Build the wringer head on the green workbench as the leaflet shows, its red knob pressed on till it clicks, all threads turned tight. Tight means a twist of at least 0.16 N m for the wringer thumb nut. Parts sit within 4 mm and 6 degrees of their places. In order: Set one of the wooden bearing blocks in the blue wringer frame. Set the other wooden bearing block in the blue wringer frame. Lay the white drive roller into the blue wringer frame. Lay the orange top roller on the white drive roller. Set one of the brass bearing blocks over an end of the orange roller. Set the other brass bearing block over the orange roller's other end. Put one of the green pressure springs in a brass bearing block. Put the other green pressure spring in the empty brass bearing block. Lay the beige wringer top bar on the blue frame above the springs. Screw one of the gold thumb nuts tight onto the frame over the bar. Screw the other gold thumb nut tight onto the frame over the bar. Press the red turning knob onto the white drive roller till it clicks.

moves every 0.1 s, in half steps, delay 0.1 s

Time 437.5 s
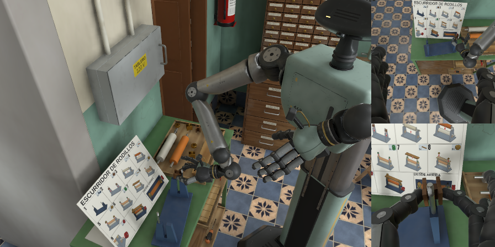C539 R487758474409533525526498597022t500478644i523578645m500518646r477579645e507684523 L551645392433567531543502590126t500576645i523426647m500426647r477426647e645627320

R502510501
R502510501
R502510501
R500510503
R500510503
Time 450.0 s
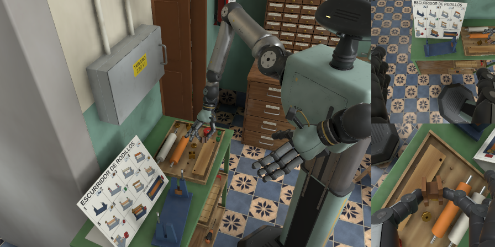C539 R514757529482589458410468470022t500479644i523578645m500519646r477583644e549623585 L551645392433567531543502590126t500576645i523426647m500426647r477426647e645627320

R495486389465482515500
R491486388467484516500
R489488387470484515500
R487490388474484513500
R481492386480484515500
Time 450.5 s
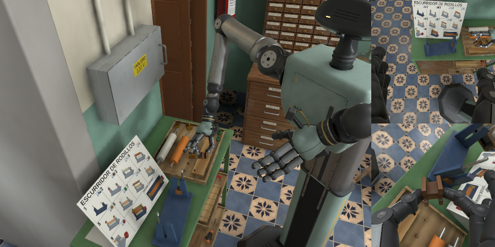C539 R511754498480569430422446469022t500479644i523578645m500519646r477583644e541635583 L550645392433567531543502590126t500576645i523426647m500426647r477426647e645627320

R478494386487484515500
R475494387494486515500
R472494387501486516500
R468496389512486514500
R463498390521486515500
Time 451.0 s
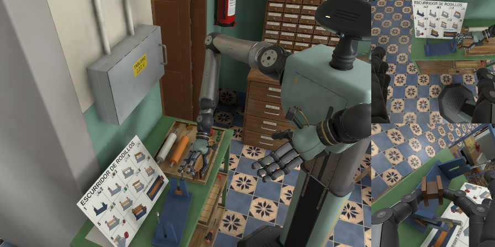C539 R503753466482562423435434462022t500479644i523578645m500519646r477583644e530652576 L550645392433567531543502590126t500576645i523426647m500426647r477426647e645627320

R458500389533484516500e427548419
R456502393543484516500
R446502396550482516500
R445506402558482514500
R445506412561482514500
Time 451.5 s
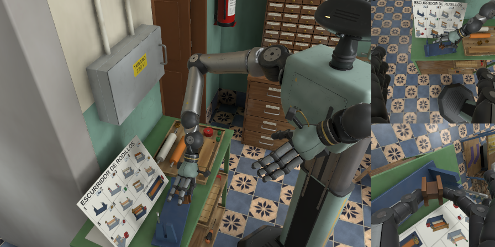C539 R490754437483583447452446431022t500479644i523578645m500519646r477583643e510665551 L550645392433567531543502590126t500576645i523426647m500426647r477426647e645627320

R446506420561480511500
R449512434560480508500e466478289
R452514446556480508500
R464510465543480506500
R478510482528482502500
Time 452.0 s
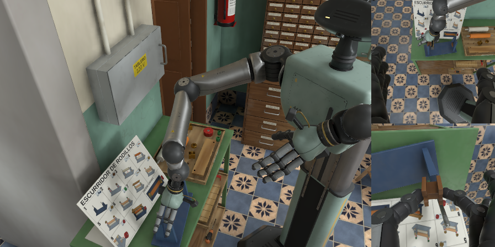C539 R475757418480598492473487405022t500479644i523578645m500519646r477583643e497663498 L551645391433567531543502590126t500576645i523426647m500426647r477426647e645627320

R490508497513488502500
hold
R501502506502500501500
hold
hold
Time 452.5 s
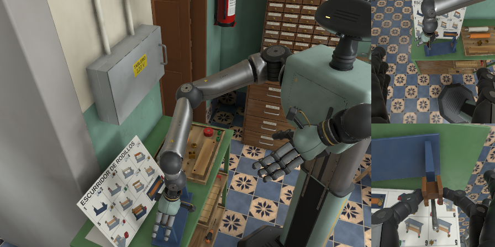C539 R473758417479598500480496402022t500479644i523578645m500519646r477583643e499662486 L551645392433567531543502590126t500576645i523426647m500426647r477426647e645627320

hold
hold
R502498504
R501498506
R501498506
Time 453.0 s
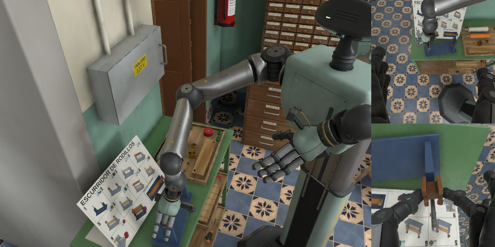C539 R473758417479598501480496402022t500479644i523578645m500519646r477583643e499662485 L551645391433567531543501590126t500576645i523426647m500426647r477426647e645627320

hold
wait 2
R498500503
R494502505497500500500
R491502506
R490502507
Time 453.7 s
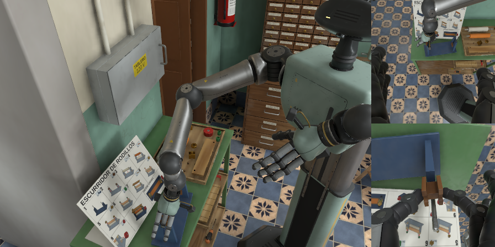C539 R472759418479598500479495402022t500479644i523578645m500519646r477583643e499662486 L551645391433567531543502590126t500576645i523426647m500426647r477426647e645627320

R494504505
R499508504
R502508501
R502510501
R502510501
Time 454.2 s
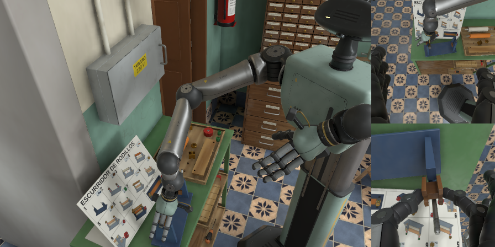C539 R470761418479598499479495402022t500479644i523578645m500519646r477583643e499663487 L551645391433567531543502590126t500576645i523426647m500426647r477426647e645627320

R502510504499500502500
R502506504
hold
hold
R500522503
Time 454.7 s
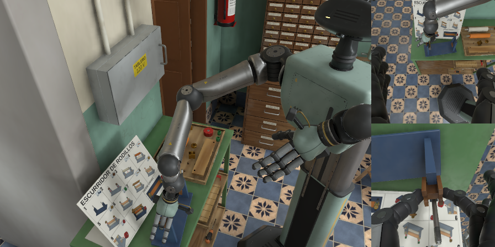C539 R470763418478598499480494402022t500479644i523578645m500519646r477583643e499665487 L551645391433567531543502590126t500576645i523426647m500426647r477426647e645627320

R502546501
R502558501t500512496m500485495
R500556503
R502556504
R500550503
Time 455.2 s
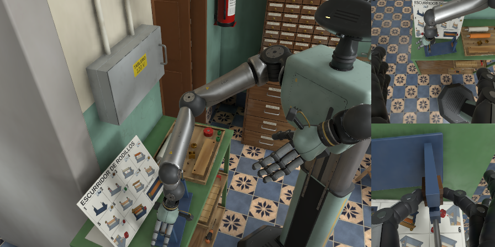C539 R470775418478598499480495402022t500479644i523578645m500519646r477583643e502671484 L551645391433567531543502590126t500576645i523426647m500426647r477426647e645627320

R502540501
R502526501
R503512502
hold
hold
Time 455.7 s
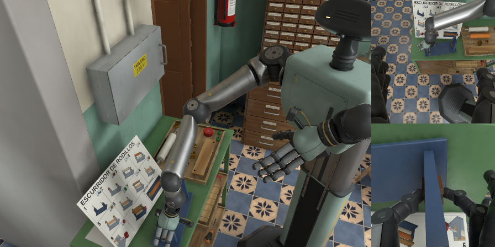C539 R470784418478598499480495402022t500479644i523578645m500519646r477583643e505676481 L551645391433567531543502590126t500576645i523426647m500426647r477426647e645627320

hold
R500500503t500508497m500488496r500504497
Rt500503499m500496499r500502499
Rt500499500m500501500r500501500
hold
Rt500499500
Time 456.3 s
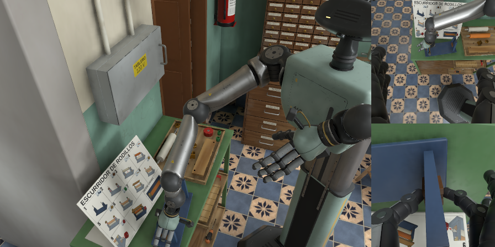C539 R470784418478598499480494402024t500478644i523578645m500520646r477584643e505676481 L551645391433567531543502590126t500576645i523426647m500426647r477426647e645627320

Rt500499500m500501500
Rt500496500i500505498m500503500r500503498
Rt500493500i500511495m500506500r500508495
Rt500494500i500514492r500513491
Rt500497500i500513492m500503500r500513491
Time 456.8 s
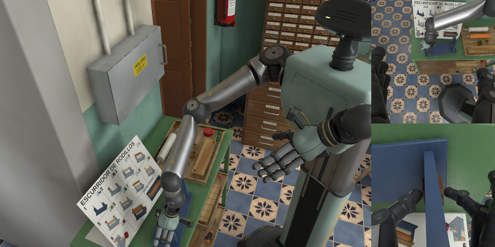C539 R470784418478598499480494402034t500473644i523585642m500525646r477589640e505676481 L551645391433567531543502590126t500576645i523426647m500426647r477426647e645627320

Ri500513491r500509493
R500488503i500510493r500505495
R500474503i500507494r500505496
R502454501e488472504
R503438502i500502498
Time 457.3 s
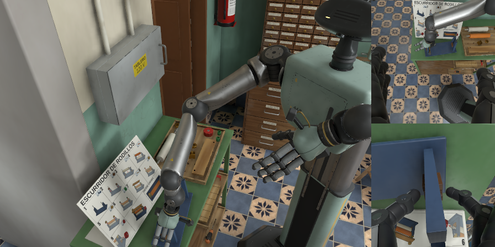C539 R470781418478598499480494402037t500472644i523600631m500527646r477599632e504675482 L551645391433567531543502590126t500576645i523426647m500426647r477426647e645627320

R502428504i500502498r500503497
R502426504
R500422503r500503497
R500430503
R500456503i500503498
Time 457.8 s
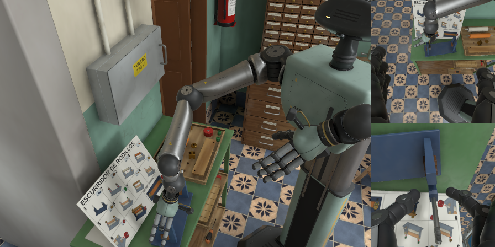C539 R470761418478597499480494402037t500472644i523598633m500527646r477600632e499665487 L551645391433567531543502590126t500576645i523426647m500426647r477426647e645627320

R502484501
Ri500504496
Ri500503497
Rt500499501m500501500
Rt500493503i500497502m500507502r500499500
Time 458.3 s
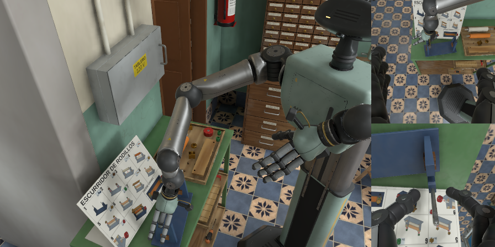C539 R470758418478598499480494402037t500472644i523602630m500527646r477601631e499662488 L551645391433567531543501590126t500576645i523426647m500426647r477426647e645627320

Rt500478505i500488509m500519503r500490507
Rt500463502i500479514m500535502r500485510
Rt500463499i500477514m500536499r500482510
Rt500470495i500482509
Rm500515497
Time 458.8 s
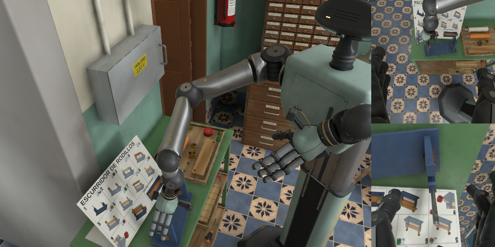C539 R470758418478598499480494402109t500436648i523581644m500563649r477579646e499662488 L551645391433567531543502590126t500576645i523426647m500426647r477426647e645627320

Rm500508498r500501498
Rr500504497
R502494504500498500500t500501500i500497501m500499500r500499498
R501476508500496500500t500505500i500494500m500495500r500496498
R501454520497492500500t500508500i500491500m500491500r500492498
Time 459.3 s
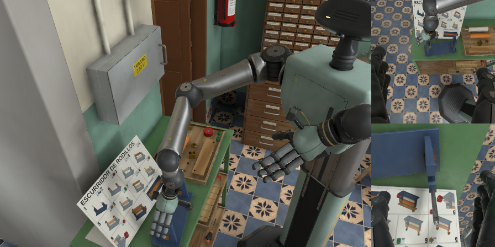C539 R470757419478598499481495402126t500426645i523572647m500572647r477572649e499662488 L551645391433567531543502590126t500576645i523426647m500426647r477426647e645627320

R500440552491486506500t500510500i500490500m500490500r500492498e480464584
R501438584486482510500t500510500i500490500m500490500r500492499
R503450610481478513500t500508500i500490500m500490500r500491500
R502468622480476515500t500507500i500489500m500490500r500490500
R501482626483478517500t500506500i500489500m500490500r500489500
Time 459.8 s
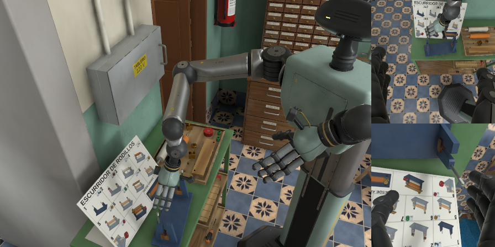C539 R470743438471594484497482402099t500439646i523557647m500557647r477558647e496655516 L551645391433567531543501590126t500576645i523426647m500426647r477426647e645627320

R502492622487478518500t500506500i500489500m500490500r500490500
R503500620492478519500t500507500i500488500m500490500r500490500
R502504622496478517500t500508500i500488500m500490500r500489500
R502508622500478517500t500509500i500490500m500489500r500489500
R500512620504478518500t500510500i500495500m500496500r500495500
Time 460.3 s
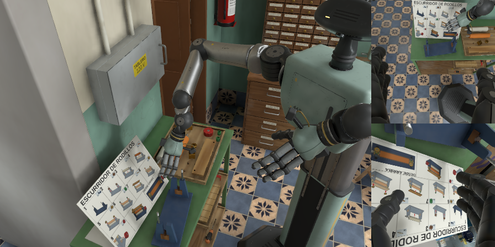C539 R470742471461587469521476405076t500448646i523539647m500542647r477542647e513652560 L551645392433567531543502590126t500576645i523426647m500426647r477426647e645627320

R502516619510478514500t500510500i500497500m500495500r500496500
R500520618514478512500t500510499r500496499
R500524618519476511500t500509499m500497499
R499526615523476509500t500501499i500497499m500496499r500496499
R499530615528474505500t500501500i500499500m500499500r500499501
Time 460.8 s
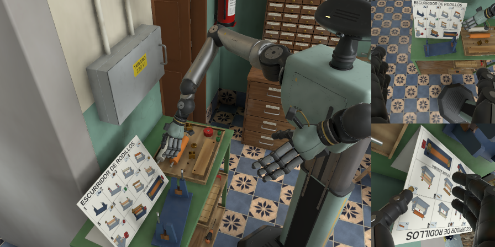C539 R469748504457586471544491410056t500461645i523535647m500535647r477535646e533645579 L551645392433567531543502590126t500576645i523426647m500426647r477426647e645627320

R501534613532472500500t500502500
R499538612534470497500t500505500i500498500m500498500r500499500e513500506 Le498502499
R496542610538468495500t500501500i500501500m500500499r500500499
R495550604540462489500t500501500i500501500m500501500
R498558599540458485500i500501500m500501500r500501500
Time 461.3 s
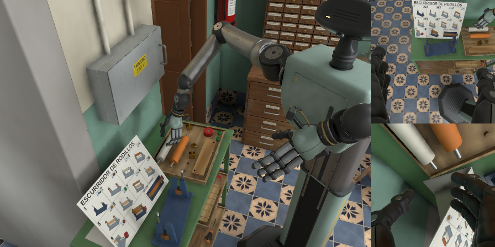C539 R468759535465593488568516428052t500463645i523534647m500533646r477534646e539642582 L551645392433567531543502590126t500576645i523426647m500426647r477426647e645627320

R496564585539458483500
R495568570533458484500
R496562544524464487500
R500548524515474493500
R501524508507486497500
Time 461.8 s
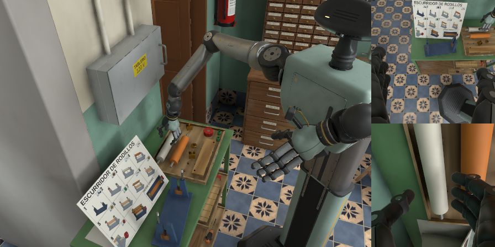C539 R467777554480598505591520464053t500463645i523534647m500534647r477535646e528649575 L550645392433567531543502590126t500576645i523426647m500426647r477426647e644627320

hold
hold
hold
hold
R501498498
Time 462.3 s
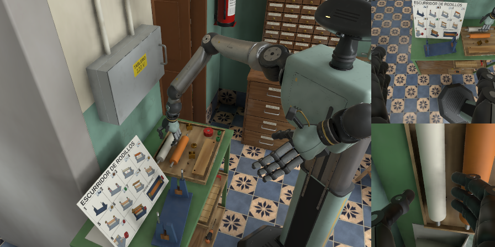C539 R467779555480598506592520468053t500463645i523534647m500534647r477535646e527651573 L551645392433567531543502590126t500576645i523426647m500426647r477426647e645627320

R501498496
hold
R502496497
hold
hold
hold
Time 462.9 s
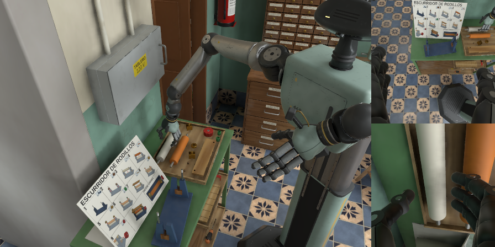C539 R467779554480598506592521468053t500463645i523534647m500534647r477535646e526651573 L550645392433567531543502590126t500576645i523426647m500426647r477426647e645627320

R497518500
R493538500503498500500
R494538501
R496528502
R499522502
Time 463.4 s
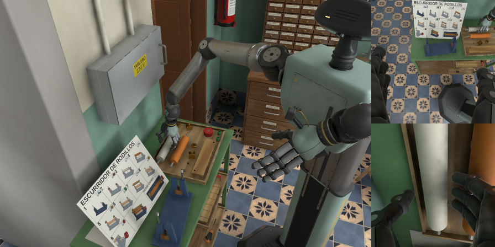C539 R465786555481598507593520469053t500463645i523534647m500534647r477535646e523655570 L550645392433567531543502590126t500576645i523426647m500426647r477426647e645627320

R503518500
R502516501
R500518500
R503514500e489508487
Rm500501500e493500493
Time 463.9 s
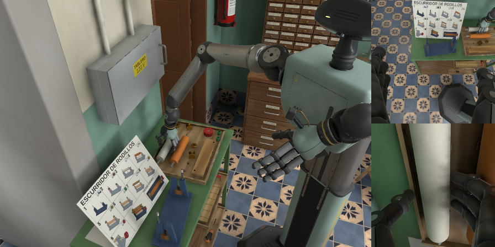C539 R464791555481598507593520469053t500463645i523534646m500534646r477534646e521659567 L551645392433567531543502590126t500576645i523426647m500426647r477426647e645627320

hold
Rt500502500i500499500m500499500r500499500
Rt500505500i500495500m500495500r500495500
Rt500509500i500492500m500492500r500492500
Rt500511500i500490500m500490500r500490500
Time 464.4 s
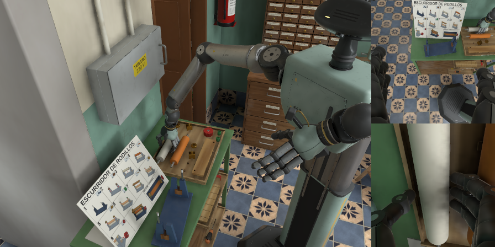C539 R465792555481598507593520469048t500466645i523531647m500531646r477531646e520659566 L551645392433567531543502590126t500576645i523426647m500426647r477426647e645627320

Rt500505500i500499500m500499500r500499500
Rt500501500i500499500m500499500r500499500
Rt500512496i500494498m500494498r500494498
Rt500523492i500487497m500487497r500487497
R500496500t500529488i500482495m500482495r500483495
R501486498r500483495
R501474498t500528489i500482495m500482495r500482495
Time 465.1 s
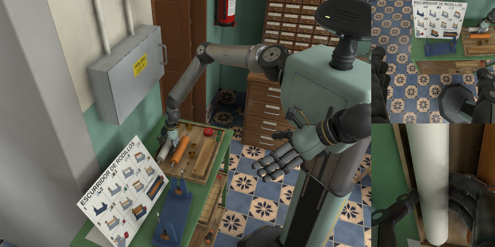C539 R465792555481598507593520469038t500472644i523528647m500528647r477528646e520659566 L550645392433567531543502590126t500576645i523426647m500426647r477426647e644627320

R503458500
R503448500
R506446499
R504454498
R503472500
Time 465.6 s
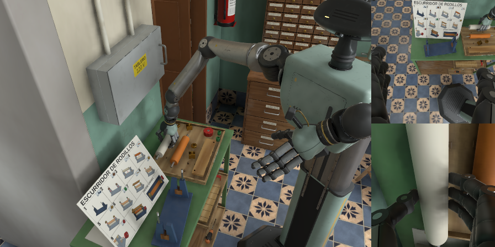C539 R464782555481598507593521469037t500472644i523528647m500528646r477528646e524653571 L550645392433567531543502590126t500576645i523426647m500426647r477426647e645627320

hold
R503494500
hold
hold
hold
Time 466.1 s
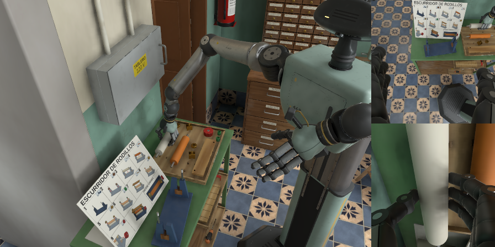C539 R464779555481598507593521469037t500472644i523528647m500528646r477528646e525652572 L550645392433567531543502590126t500576645i523426647m500426647r477426647e645627320

R506494499
R507494500
hold
hold
hold
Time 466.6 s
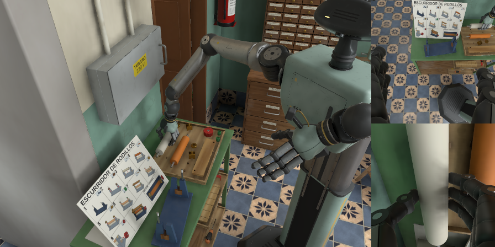C539 R465779555481598507593521469037t500472644i523528647m500528646r477528646e525652572 L550645392433567531543502590126t500576645i523426647m500426647r477426647e645627320

R500474486496498509500
R498454472490496517500
R496436453484492530500
R497428434479490539500
R500424421474492543500
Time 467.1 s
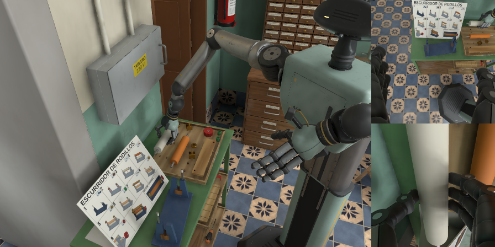C539 R463770547465594497590533471037t500472644i523528647m500528646r477528646e532647578 L550645392433567531543502590126t500576645i523426647m500426647r477426647e645627320

R500426410470492542500
R503432406471490538500
R505438403475490531500
R506442399477492525500
R510446397480492518500
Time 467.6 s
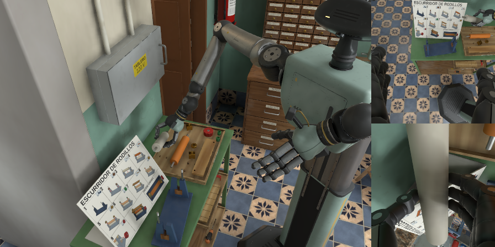C539 R462752522437573473577554466037t500472644i523528647m500528646r477528646e540641583 L550645392433567531543502590126t500576645i523426647m500426647r477426647e645627320

R514450394483492510500
R516456394489494502500
R517462390496494492500
R519468386503496485500
R522476386511496478500
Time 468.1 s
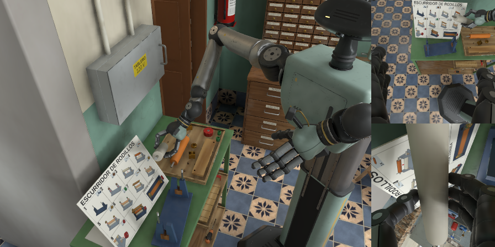C539 R465741493438569462578552465037t500472644i523528647m500528646r477528646e535645580 L550645392433567531543502590126t500576645i523426647m500426647r477426647e644627320

R524484387517498473500e410528424
R522494396524500470500e388518389
R519502403529500469500e380502358
R519516411534502470500e391502332
R522530410538504468500e407506309
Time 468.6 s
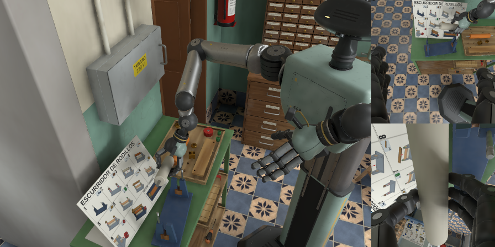C539 R471741464459588477590536475037t500472644i523528647m500528646r477528646e510650556 L550645392433567531543502590126t500576645i523426647m500426647r477426647e644627320

R525548420539504469500e435516312
R523566433532504476500e464528332
R518572457523504485500
R511562481513502492500
R505540496
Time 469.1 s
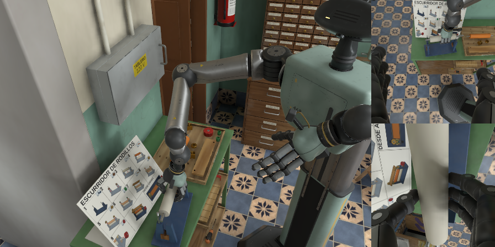C539 R476757446479598504596521480037t500472644i523528647m500528646r477528646e496656513 L550646391433567531543501590126t500576645i523426647m500426647r477426647e645627320

R505518503
R502500504500500500500
hold
hold
hold
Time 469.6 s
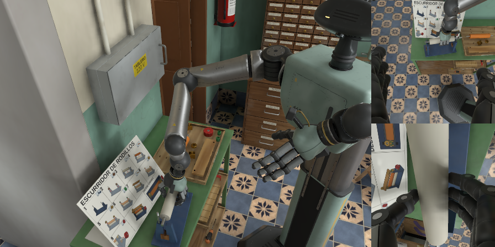C539 R476762446480598505596521480037t500472644i523528647m500528646r477527646e496659509 L551645392433567531543502590126t500576645i523426647m500426647r477426647e645627320

hold
R500496503
hold
hold
hold
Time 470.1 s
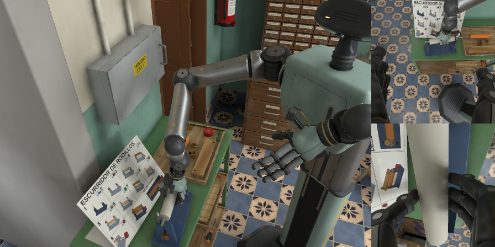C539 R476762446480598505596521480037t500472644i523528647m500528646r477527646e496659509 L551645392433567531543502590126t500576645i523426647m500426647r477426647e645627320

hold
R503498502
R507502505500498500500
R507504505
R503506502
R502506501
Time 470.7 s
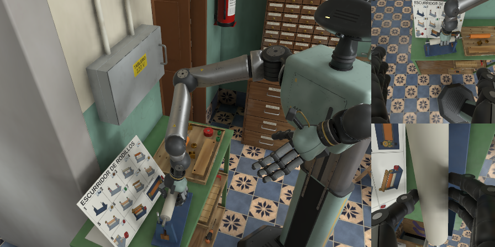C539 R477763447480598505596521481037t500472644i523528647m500528646r477527646e496660509 L551645391433567531543502590126t500576645i523426647m500426647r477426647e645627320

R502506501
R502506501
R503504502
hold
hold
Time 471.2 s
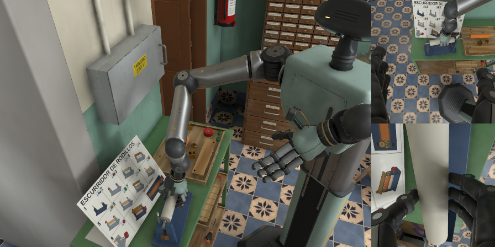C539 R477766447480598505596521481037t500472644i523528647m500528646r477527646e496661509 L551645391433567531543502590126t500576645i523426647m500426647r477426647e645627320

hold
R502518501
R502542501
R502554501
R500548500
R500536503
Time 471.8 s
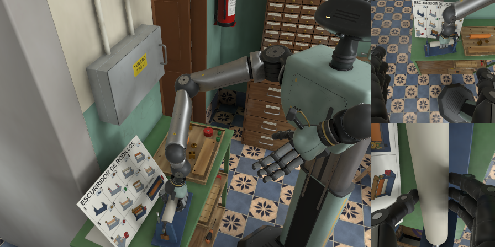C539 R477774447480598505596521481037t500472644i523528646m500528646r477527646e497666507 L551645391433567531543502590126t500576645i523426647m500426647r477426647e645627320

R500522503
R500510503
hold
hold
hold
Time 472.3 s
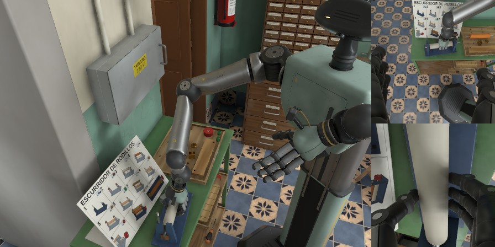C539 R477781447480598505596521481038t500472644i523528647m500528646r477528646e499669506 L551645391433567531543502590126t500576645i523426647m500426647r477426647e645627320

R499498502t500514496i500491498m500491498r500491498
Rt500499500i500499500m500499500r500499500
Ri500501500m500501500r500501500
hold
R500498503t500499500m500501500r500501500
Ri500500499
Rt500494500i500504500m500504500r500504500
Rt500492500i500507500m500507500r500507500
hold
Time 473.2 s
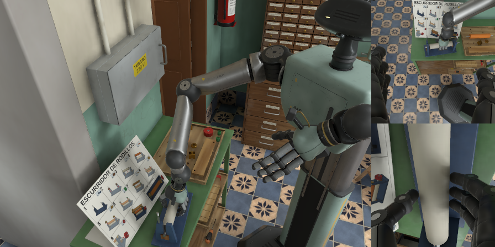C539 R476781447480598505596521481046t500468645i523532647m500532647r477532647e499669506 L551645391433567531543501590126t500576645i523426647m500426647r477426647e645627320

Ri500503500m500503500r500503500
hold
Ri500499500
R502492501
R502482501
R502466501
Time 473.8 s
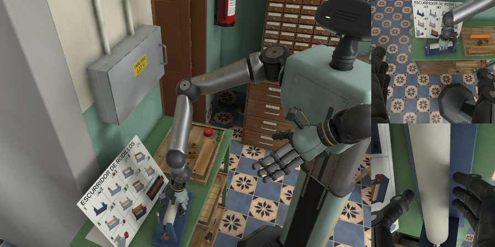C539 R476780447480598505596521481056t500463645i523536647m500537647r477536647e498669506 L551645391433567531543502590126t500576645i523426647m500426647r477426647e645627320

R500450503e491470506
R502436501
R503430502
R503424502t500501500i500499500m500499500r500499500
R504418505499500502500t500506499i500497499m500497499r500497499
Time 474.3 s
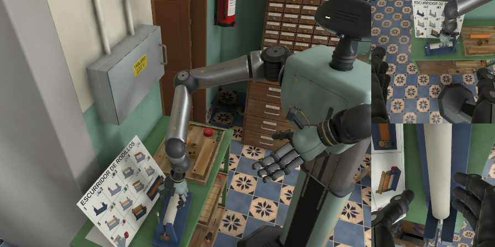C539 R476764447479598505596521481056t500463645i523536647m500537647r477536647e496661509 L551645391433567531543502590126t500576645i523426647m500426647r477426647e645627320

R512408514491500506500t500501500i500499500m500499500r500499500
R528402530482498512500t500506500i500496500m500496500r500496500
R538420554473498518500t500499500i500500501m500499500r500500501e519460622
R546458577466498520500t500498501i500501500e543476653
R550488589465498522500m500501500r500501500
